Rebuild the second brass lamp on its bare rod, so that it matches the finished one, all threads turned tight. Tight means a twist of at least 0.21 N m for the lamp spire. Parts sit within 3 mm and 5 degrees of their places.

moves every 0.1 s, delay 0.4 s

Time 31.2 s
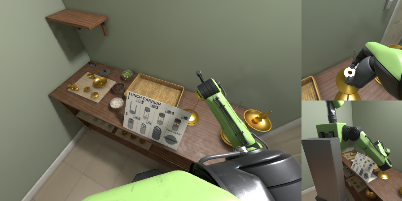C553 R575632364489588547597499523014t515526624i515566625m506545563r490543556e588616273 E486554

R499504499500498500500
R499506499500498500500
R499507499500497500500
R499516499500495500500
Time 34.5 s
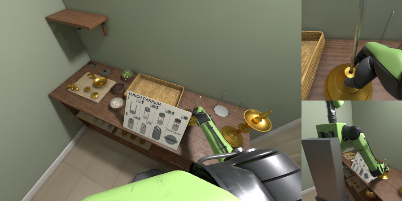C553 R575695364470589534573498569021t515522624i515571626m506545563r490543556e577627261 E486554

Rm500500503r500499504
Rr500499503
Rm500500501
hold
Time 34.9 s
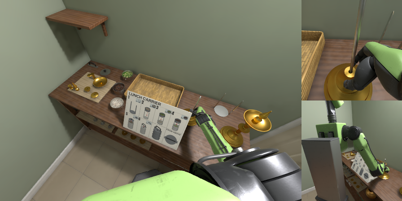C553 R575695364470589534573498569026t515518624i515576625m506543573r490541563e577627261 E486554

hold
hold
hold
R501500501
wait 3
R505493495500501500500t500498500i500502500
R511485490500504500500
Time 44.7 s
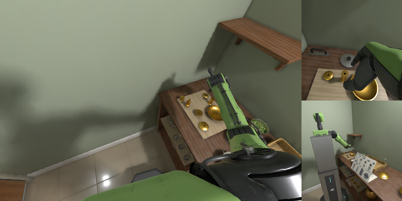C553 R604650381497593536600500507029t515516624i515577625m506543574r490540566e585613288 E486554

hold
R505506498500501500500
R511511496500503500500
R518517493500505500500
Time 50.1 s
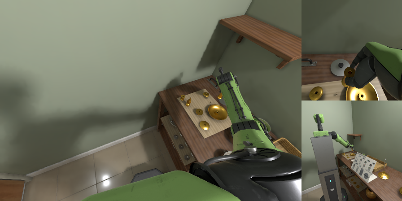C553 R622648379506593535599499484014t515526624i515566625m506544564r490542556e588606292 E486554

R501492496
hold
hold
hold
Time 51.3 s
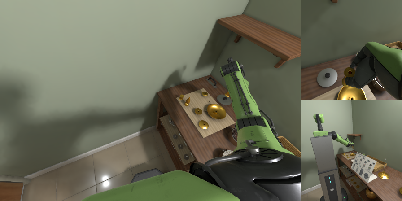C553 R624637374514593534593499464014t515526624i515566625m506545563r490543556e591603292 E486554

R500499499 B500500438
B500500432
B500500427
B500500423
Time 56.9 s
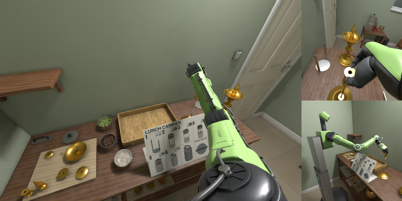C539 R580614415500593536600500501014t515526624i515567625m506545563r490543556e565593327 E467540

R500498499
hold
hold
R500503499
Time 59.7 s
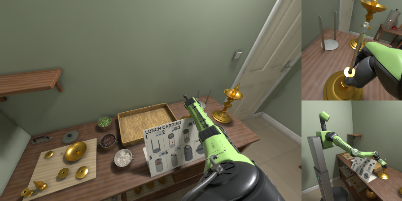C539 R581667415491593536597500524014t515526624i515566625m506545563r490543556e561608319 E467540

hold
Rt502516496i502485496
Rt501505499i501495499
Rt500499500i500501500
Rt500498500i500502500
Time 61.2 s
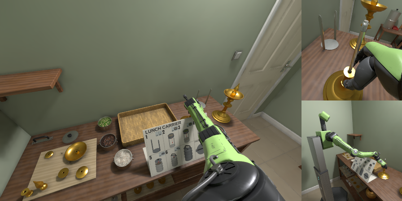C539 R581667415491593535597500524026t515518624i515575625m506544570r490541561e561608319 E467540

hold
R500499499t500496500i499505500
R500495496500503500500t500487500i499513500
R501491492500507500500t500483500i500517500
R501487488500510500500
R497486485500511500500
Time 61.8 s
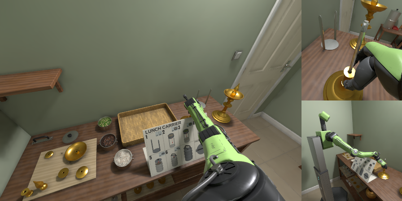C539 R581667415491593536597500524027t515518624i515575625m506544574r490540566e561608319 E467540

R483488483499509501500i500502500
R469491481499505502500
R461494486501496501500
R459496494502487501500
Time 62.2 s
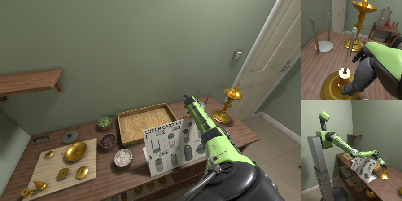C539 R581663412495593537599500513051t515502624i515592625m506544574r490541566e563609317 E467540

R461499502502482501500
R464500506503481500500
R466500508503481500500
R467499508502482500500
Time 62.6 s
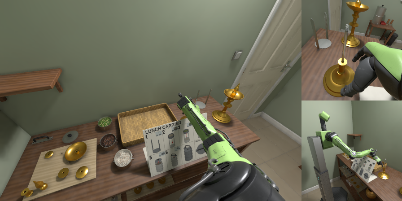C539 R566659405493592538599501515053t515500624i515593625m506544574r490541566e565614311 E467540

R472498507502486500500
R480499504502491500500
R489500502501495500500
hold
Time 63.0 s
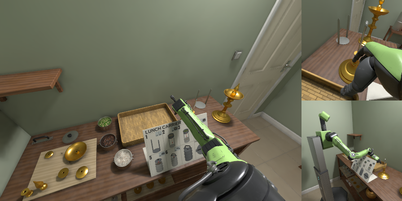C539 R551658408483591537591500542053t515500624i515593625m506544574r490541566e563617309 E467540

hold
hold
hold
hold
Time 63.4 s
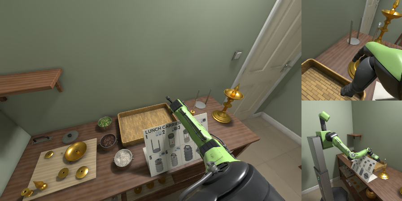C539 R545658409479591537587500550053t515500624i515593625m506544574r490541566e561618309 E467540

B500500507
B500500521
R499500500 B500500538
R497500500500500500500 B500500552
B500500562
B500500568
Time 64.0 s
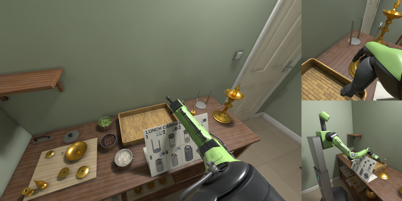C539 R545658409479591537587500550053t515500624i515593625m506544574r490541566e561618309 E467540

R500499500 B500500571
B500500572
B500500568
B500500561
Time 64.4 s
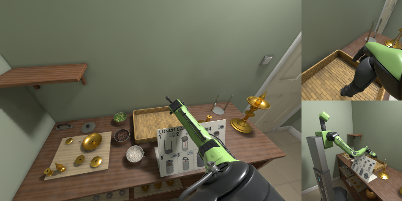C539 R545658409479591537587500550053t515500624i515593625m506544574r490541566e561618309 E467540

B500500550
B500500537
R501500499 B500500523
hold
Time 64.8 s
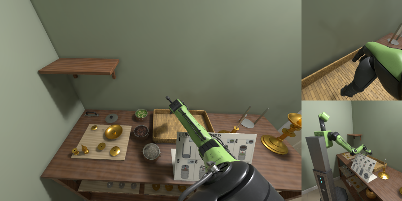C539 R545658409479591537587500550053t515500624i515593625m506544574r490541566e563618307 E467540

R502500500
R501500500
hold
hold
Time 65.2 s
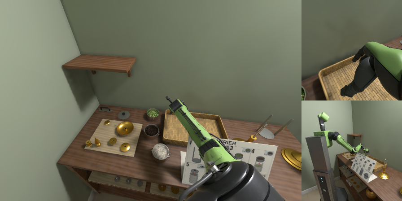C539 R545658409479591537587500550053t515500624i515593625m506544574r490541566e562618309 E467540

R490501496499497500500
R480502491499493499500
R470504485498489499500
R461506481498486499500
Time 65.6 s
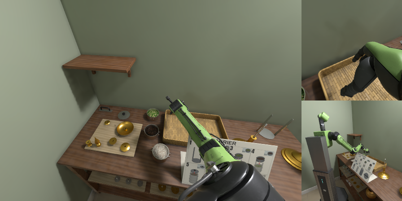C539 R545658409479591537587500550053t515500624i515593625m506544574r490541566e561618309 E467540

R457509479499483500500
R456512478500482500500
R456514477500482501500
R456514476501482501500
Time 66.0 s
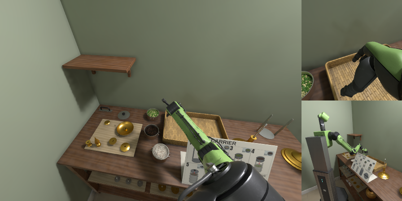C539 R536659404476592532580500560053t515500624i515593625m506544574r490541566e560620306 E467540

R457515474501482501500
R456515473500482501500
R456515473500483501500
R457515472500484501500
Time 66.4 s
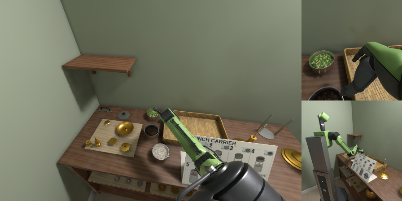C539 R515665393467591524559500581053t515500624i515593625m506544574r490541566e555628297 E467540

R458515471500484501500
R457515471500485501500
R458515471500485501500
R458514470501486501500
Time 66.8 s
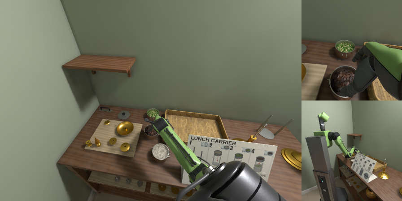C539 R499671382462591516539500592053t515500624i515593625m506544574r490541566e549633290 E467540

R460514471500487501500
R464513473500488500500
R472510479500491500500
R481507485500494500500
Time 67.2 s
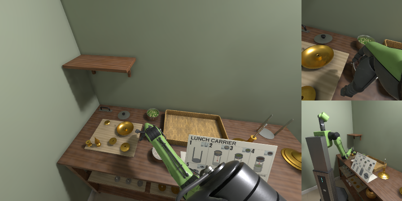C539 R479677368458591507515499599053t515500624i515593625m506544574r490541566e537639279 E467540

R490503492
R496501497
hold
hold
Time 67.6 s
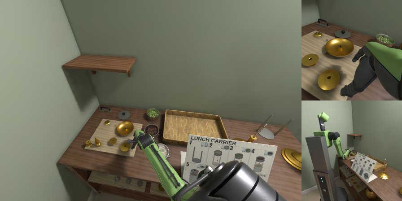C539 R467682359458591501501499600053t515500624i515593625m506544574r490541566e530640273 E467540

R500500500500500500500
hold
R500500500
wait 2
R493506500500499500500
R487513500500497500500
R482517500500496500500
R480519500500496500500
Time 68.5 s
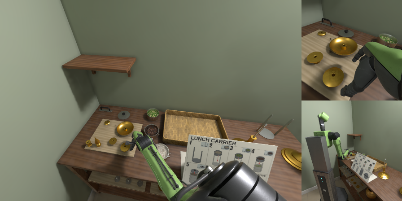C539 R466682358458591501500499600053t515500624i515593625m506544574r490541566e529641272 E467540

R482518499500496500500
R485514499500497500500
R489511499500498500500
R492509499
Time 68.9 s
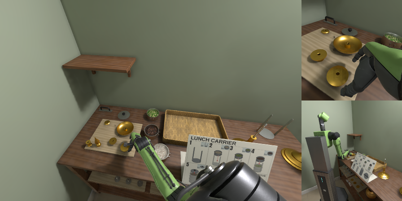C539 R460688358458591499496500600053t515500624i515593625m506544574r490541566e523640274 E467540

R496505500500499500500
hold
R500500500
hold
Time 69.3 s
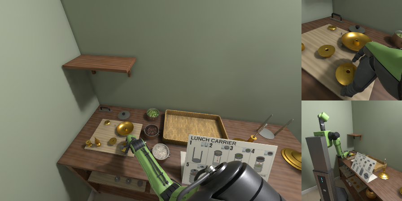C539 R454694358458591497492500600053t515500624i515593625m506544574r490541566e519639275 E467540

Rt500504500i500496500
Rt500505500i500495500
Rt500505500i500495500
Rt500505500i500495500
Rt500505500i500495500
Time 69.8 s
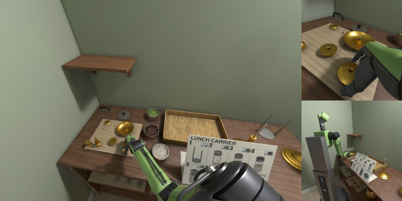C539 R453695358458591496491500600052t515501624i515593625m506544574r490541566e518639275 E467540

Rt500505500i500495500
Rt500505500i500495500
Rt500505500i499500500
Rt499500500
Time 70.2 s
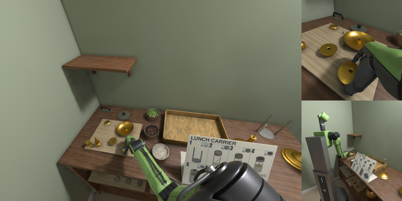C539 R453695358458591496491500600043t515506624i515585625m506544574r490541566e518639275 E467540

Rt500511500i501488500m500500499r500500499
Rt501523498i503475497m500500497r500500497
Rt502533494i504467493
R500499500m500500497r500500497
R500492500t502534494i503468493m500500497r500500497
R501484501m500500497
R503475503501501501500m500500497r500500497
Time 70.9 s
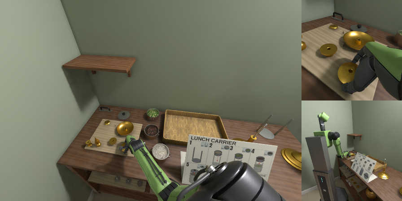C539 R453695358458591496491500600038t516509625i516582626m506544572r490541563e518639275 E467540

R508469506501502501500
R518468514500506500500m500500497r500501497
R529470522500509500500
R536473528500512500500
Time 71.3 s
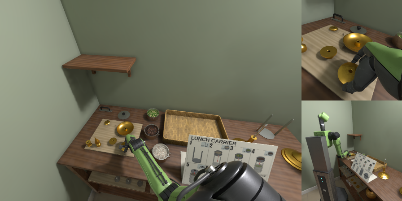C539 R454689358458591497492500600038t514510625i516582626m506544568r490541560e519639274 E467540

R540476529500513500500t504533493m500501497r500501498
R541478529500514500500
R542480528500515500500
R542480528500515500500
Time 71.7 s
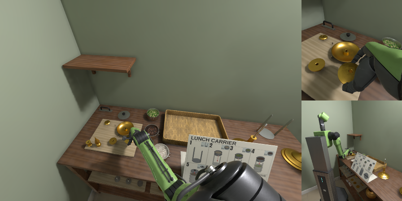C539 R465677367458591502504500600038t514510625i516582626m507544565r490542557e527639279 E467540

R543480528500515500500
R543480529500516500500
R544480528500517500500
R544480526500517500500
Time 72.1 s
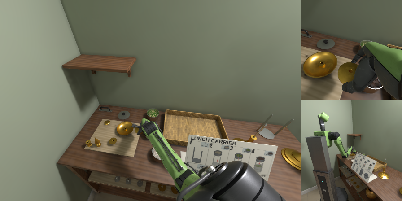C539 R483669379459591511526500597038t515510624i516582626m507545563r490542556e538636288 E467540

R544479525500517500500t505533494i502468493r500501500
R544479525500518499500
R545479524500518499500
R545478523500518500500
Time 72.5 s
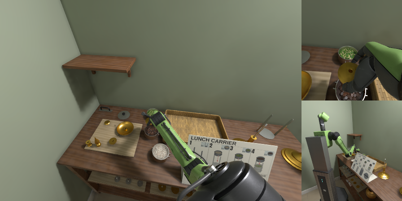C539 R501661392463590521549500587038t515510624i516582626m507545563r490542556e547630297 E467540

R545478522500519500500
R544479520500518500500
R541480518500516500500t501533493
R532483513500512500500
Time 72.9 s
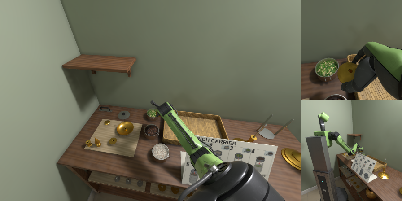C539 R520652403470591530570500571038t517510625i514582625m507545563r490543556e553623306 E467540

R522488507500508500500
R511493502500504500500
R504496500
hold
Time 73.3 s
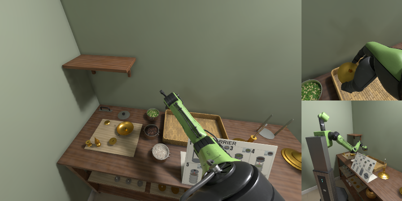C539 R537645411478591536585500552038t517510625i514582625m507545563r490543556e557616313 E467540

R500498499500500500500
hold
B500500493
B500500479
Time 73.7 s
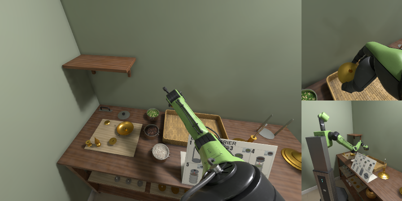C539 R540644412479591537587500549038t517510625i514582625m507545563r490543556e557615314 E467540

R501498499 B500500462
Rt500533493 B500500449
R502499498 B500500439
B500500432
R500498499 B500500428
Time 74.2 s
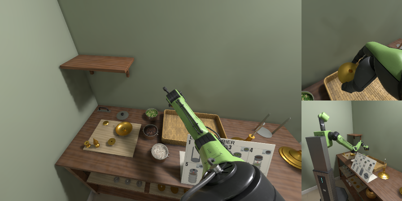C539 R541644412480591537587500549038t517510625i514582625m507545563r490543556e560614313 E467540

B500500428
B500500431
R499498499500500500500 B500500438
B500500448
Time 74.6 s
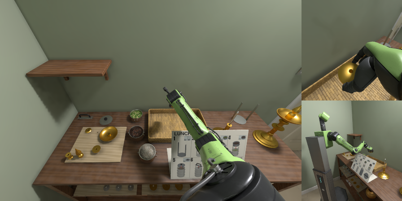C539 R541644412480591537587499549038t514510624i514582625m507545563r490543556e560615312 E467540

B500500461
R498498499 B500500475
B500500489
R497498500
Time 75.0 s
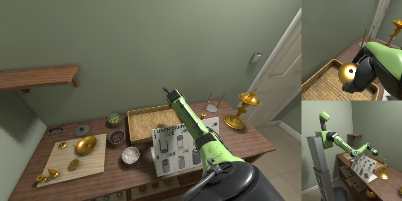C539 R541644412480591537587500549038t514510624i514582625m507545563r490543556e559615313 E467540

Rt504533494
hold
hold
hold
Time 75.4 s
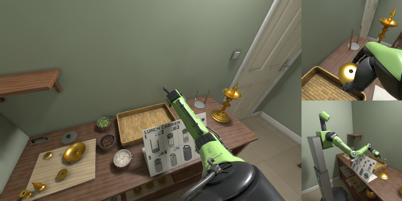C539 R540644412480591537587500549038t514510624i514582625m507545563r490543556e557615314 E467540

R506493500500503500500
R513487502500507500500
R522479504500510500500
R529474504500513500500
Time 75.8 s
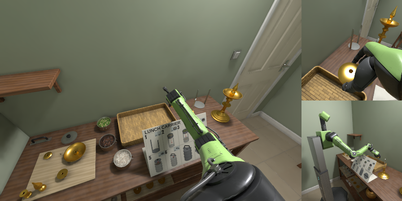C539 R540644412479591537587500549038t515510625i514582625m507545563r490543556e557615314 E467540

R534470504500515500500
R536470503500516500500
R539473503500516500500
R540478502500515500500
